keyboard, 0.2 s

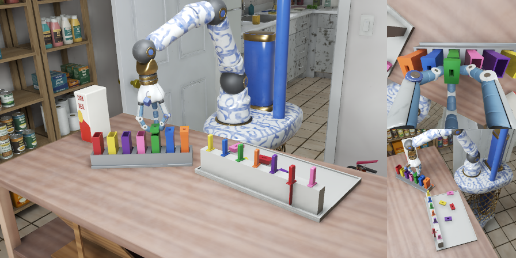R -145 514 1283, 7 100 -1, -86 7 51, 29, tips 0 -22 146, 21 12 146, -18 10 146. Base. Camera 1611, -1 38 92, 100 4 0

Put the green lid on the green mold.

> f7 x15
